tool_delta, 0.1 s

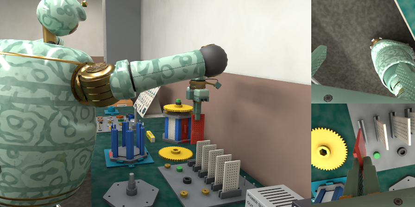R 176 259 1002, 1 100 -1, 30 -1 -95, 4. L -514 164 1279, -1 100 0, 83 1 -55, 110. Base. Camera 487, 0 20 98, 100 -1 0

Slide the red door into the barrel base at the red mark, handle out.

R485491460499499491496 L500500500
